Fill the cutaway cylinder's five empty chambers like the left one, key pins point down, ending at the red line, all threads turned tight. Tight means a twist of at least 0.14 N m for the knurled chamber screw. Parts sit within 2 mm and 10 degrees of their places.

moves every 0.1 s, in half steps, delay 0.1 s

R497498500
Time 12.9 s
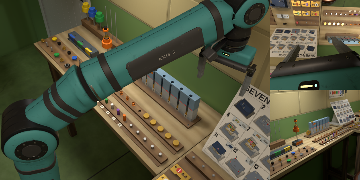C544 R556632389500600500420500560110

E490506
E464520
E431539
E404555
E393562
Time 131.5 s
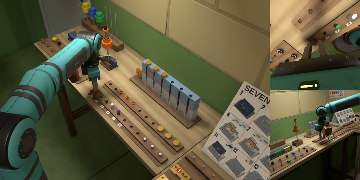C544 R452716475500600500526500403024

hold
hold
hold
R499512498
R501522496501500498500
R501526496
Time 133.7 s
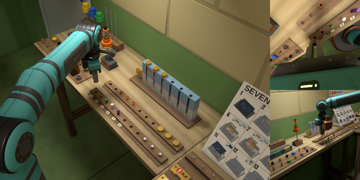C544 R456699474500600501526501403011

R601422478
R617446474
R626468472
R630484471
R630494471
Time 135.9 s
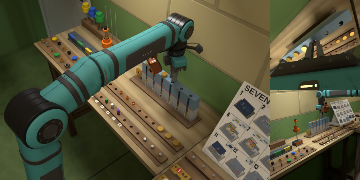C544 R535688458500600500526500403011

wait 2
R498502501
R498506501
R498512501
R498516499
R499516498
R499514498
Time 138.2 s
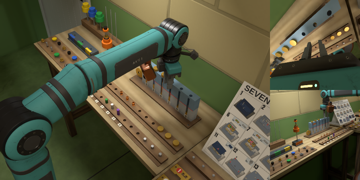C544 R525687441500600501526501403024

R437500394
R437506394
R439516397
R443536404
R449556412
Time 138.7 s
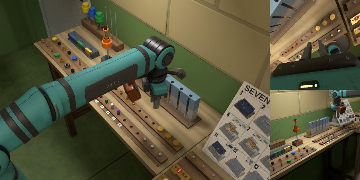C544 R512690420500600501526501403024

R459580431
R468592448
R482594468
R491582481
R496562491
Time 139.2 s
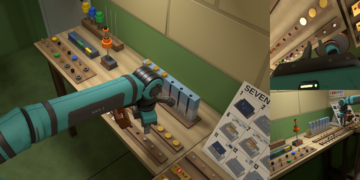C544 R506712408500600500526500403024

R497540497
R498522499
R498512499
hold
hold
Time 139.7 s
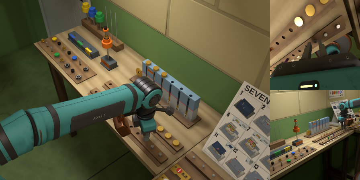C544 R506717408500600500526500403024

hold
R501510498
R501522498
R501524498
R498516499
R498506499
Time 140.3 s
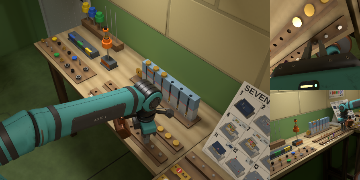C544 R506720408500600500526500403024

hold
hold
R499498498500500500484
hold
hold
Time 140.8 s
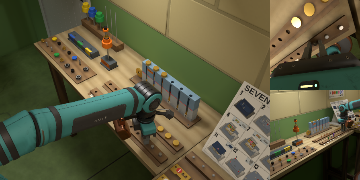C544 R506721408500600500526500403011

hold
R498488499
R498470499500500500496
R499442502500500500504
R501414504
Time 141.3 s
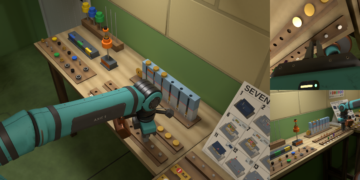C544 R506716408500600500526500403011

R507394512
R516382525
R527388545
R538400566
R548420585
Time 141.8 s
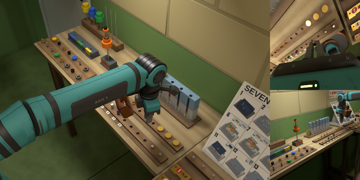C544 R512690418500600500526500403011

R555442597
R561464605
R563482612
R565494613
R563498612
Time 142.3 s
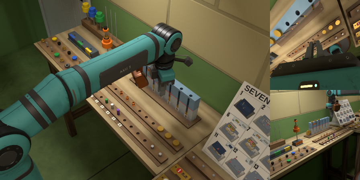C544 R526684443499600500526500403011

R558502600
R547506587
R533512561
R518518534
R506516510
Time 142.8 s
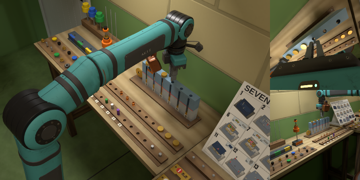C544 R535687458500600500526500403011

R499512502
hold
R498500499
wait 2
R499498498
R499500498
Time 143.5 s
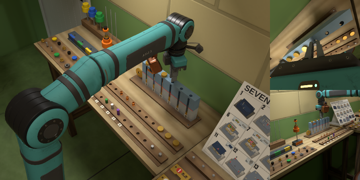C544 R535688458500600500526500403011

R499502498
R499506498
R498510499
R498512499
R498512499
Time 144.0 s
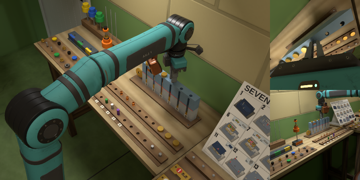C544 R535690458500600500526500403011

R499510498
R499508498
hold
hold
hold
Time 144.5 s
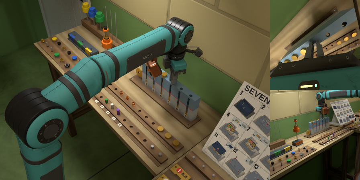C544 R535692458500600500526500403011

R498496499500498500513
hold
hold
hold
R496494499
R489480501
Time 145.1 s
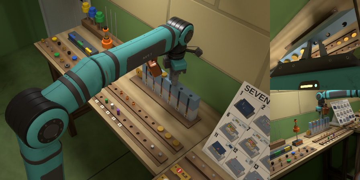C544 R535692458500600500527500404024

R472468505
R440468513
R407480520
R385490526
R374496527
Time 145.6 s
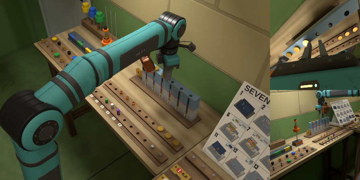C544 R520687462500600500527500404024

R372500529500500500500
R372508529
R376524528
R385544526
R402572523
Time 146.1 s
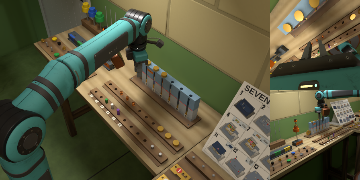C544 R492691468501600500526499404024

R425592517
R452600510
R474592505
R489570501
R496548499
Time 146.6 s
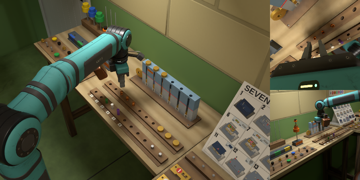C544 R481710471500600500526499404024

R499526498
R499512498
hold
hold
hold
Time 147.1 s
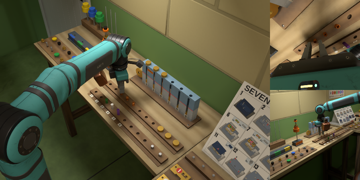C544 R481715471500600500527500404024

hold
hold
R501498496
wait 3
R500510500
R500522500
R500526500
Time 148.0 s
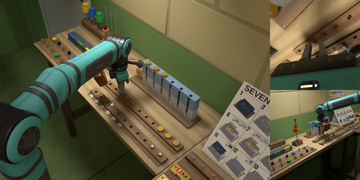C544 R481717471500600500527500404024

R499518498
R499508498
hold
hold
R501498498500500500483
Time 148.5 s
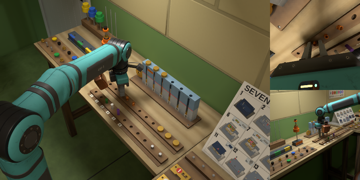C544 R481720471500600500527500404024

hold
hold
hold
R499494498
R499478498
R499458498
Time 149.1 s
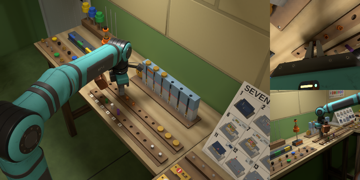C544 R481720471500600500527500404011

R502428499
R509406498
R522390494
R536386489
R559392483
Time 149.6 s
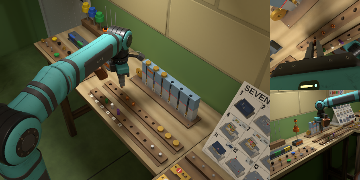C544 R484701471500600500527500404011

R581406479
R601430474
R612450471
R621472469
R623486468
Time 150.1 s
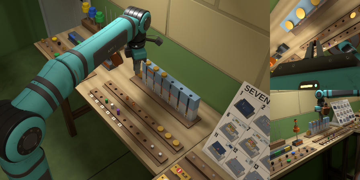C544 R504684466499600500527500404011

R623496468
R619500469
R605504473
R583510479
R549518487
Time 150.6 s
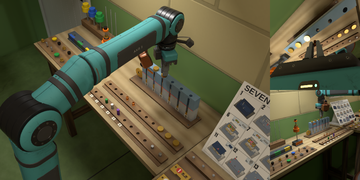C544 R530683459499600500527500404011

R523520492
R505516497
hold
R498502499
hold
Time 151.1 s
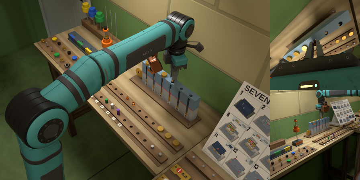C544 R535687458500600500527500404011

hold
hold
hold
R496498499
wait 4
R498500499
R498502499
R498506499
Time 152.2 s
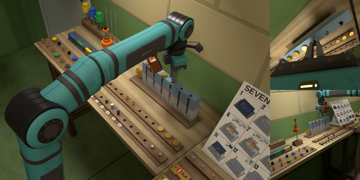C544 R535688458500600500527500404011

R499508498
R499510498
R498510499
R498512499
R498512499
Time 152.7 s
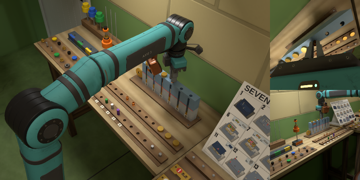C544 R535690458500600500527500404011

R499510498
R499506498
hold
hold
hold
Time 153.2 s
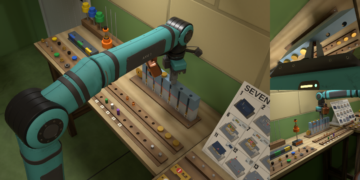C544 R535692458500600500527500404011

R498498499500500500514
hold
hold
hold
R499490498500500500512
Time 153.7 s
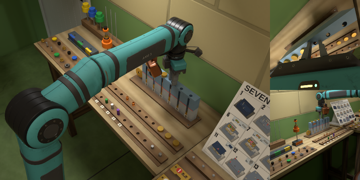C544 R535692458500600500527500404034

R496474491
R489466472
R477470440
R467486410
R460498389
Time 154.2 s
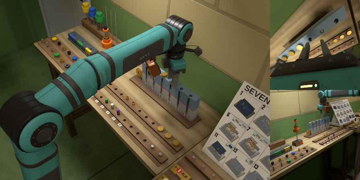C544 R531687447500600500527500404037

R457516384
R459536387
R463560401
R470584419
R479598442
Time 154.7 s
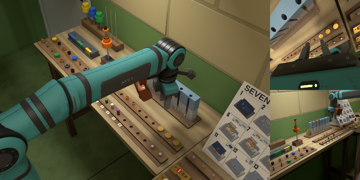C544 R523700424500600500527500404037

R487598465
R493582481
R496560493
R497540497
R498522499
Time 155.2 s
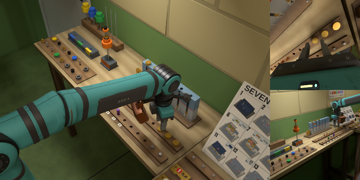C544 R522716421500600500527500404037

R498510499
hold
hold
hold
R499510498
R501522498
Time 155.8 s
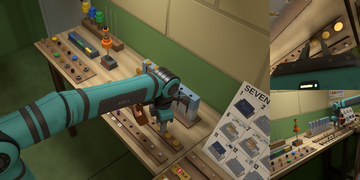C544 R521718421500600500527500404037

R501524498
R500516500
hold
hold
hold
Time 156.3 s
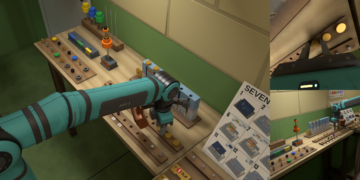C544 R522721421500600500527500404037

R499498498500502500479
hold
hold
hold
R498490499
R498472499
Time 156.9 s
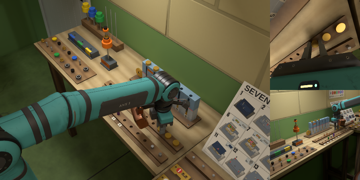C544 R522721421500600500526500403024

R498446501
R499420504
R503400511
R508390523
R514390541
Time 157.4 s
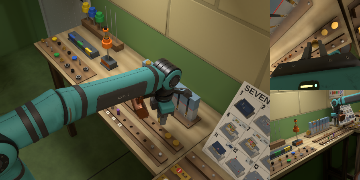C544 R522704423500600500526500403024

R521400561
R526416581
R533438596
R536458605
R537476609
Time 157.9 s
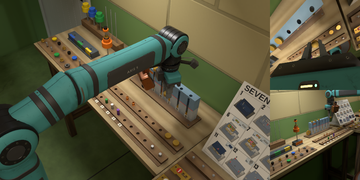C544 R529686441500600499526499403024

R534492600
R527504584
R518512557
R507518527
R502516507
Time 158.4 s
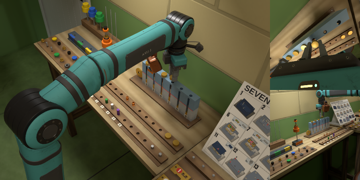C544 R535688458500600499526500403024

R498510499
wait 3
R499498498
hold
R499500498
R498504499
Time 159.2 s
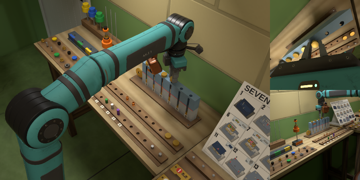C544 R535689458500600500526500403024

R498508499
R498510499
R499510498
R499506498
hold
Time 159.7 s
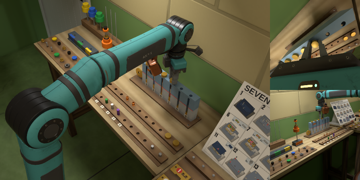C544 R535691458500600500526500403024

hold
R498502499500538500500
R498502499500576500500
R498502498500602500500
R498500498502608500500
R498500498500610500500
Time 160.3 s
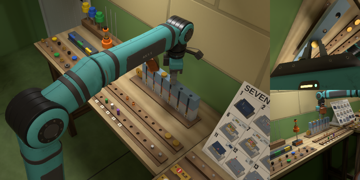C544 R535691458500600500481500402024

R498500499500610500500
R499500498500610500500
R499500498502610499500
R499500499500610500500
R498500499500594500500
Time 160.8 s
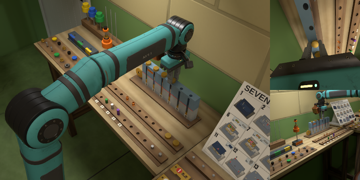C544 R535691458500600500409500459024

R498500499500524500500
R498500499501444498510
R498500500500388498507
R498500499500370500500
R498498499500368500500
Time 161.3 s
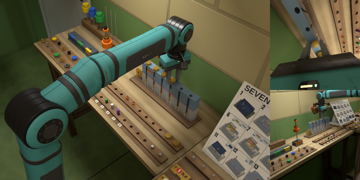C544 R535691458500600500421500439031

R499498499500368500500
R499498498500370500500
R499496498500370500500
R500496498500370500500
R498498498500384500500
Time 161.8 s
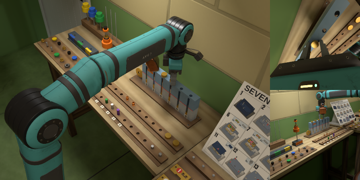C544 R535691458500600500513500401031

R498498500500462500500
R498498499500550500485
R498498499498610499500
R498498499498628499500
R498498498500630500500
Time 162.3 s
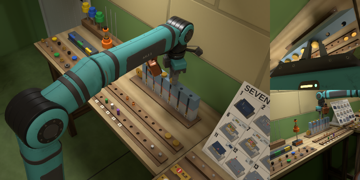C544 R535691458500600500495500400024

R498498498500632500500
R498498499500632500500
R497498499500630500500
R499498498500630500500
R498498499500614500500
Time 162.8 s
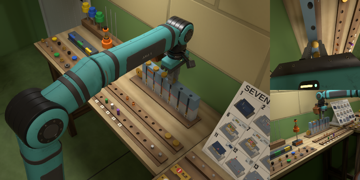C544 R535691458500600500417500445024

R498498499500538500500
R498498499500452500510
R498498500500390500507
R498498499500372500500
R498496499500368500500
